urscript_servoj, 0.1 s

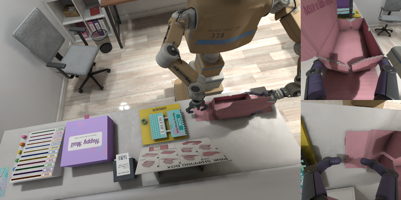R joints 101 29 -125 89 -50 8 62, 456 -241 830, 9 14 -99, 2 99 14, 44, tips 0 -30 130, 0 30 131. L joints 62 29 -77 57 -49 38 116, 462 90 834, 0 -88 -47, -100 1 -1, 126, tips 0 73 146, 0 -74 146. Torso joints 483. Base. Camera 789 -488 1767, -45 -5 -89, 13 98 -12
servoj([1.7661, 0.5143, -2.1801, 1.5491, -0.8773, 0.1469, 1.0789]) # right
rq_move(167) # right
set_thumb([0.000, -0.030, 0.130]) # right
set_index([0.000, 0.030, 0.131]) # right
servoj([1.0767, 0.4976, -1.3423, 0.9885, -0.8487, 0.6547, 2.0165]) # left
rq_move(0) # left
set_thumb([0.000, 0.073, 0.146]) # left
set_index([0.000, -0.074, 0.146]) # left
set_torso([0.483])
set_base([0.000, 0.000, 0.0000])

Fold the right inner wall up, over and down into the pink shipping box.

servoj([1.7230, 0.4999, -2.1839, 1.5171, -0.8527, 0.1285, 1.0656]) # right
servoj([1.0662, 0.4972, -1.3425, 0.9860, -0.8450, 0.6501, 2.0168]) # left
rq_move(21) # left
set_thumb([0.000, 0.058, 0.150]) # left
set_index([0.000, -0.048, 0.153]) # left
set_base([0.000, 0.000, 0.0001])
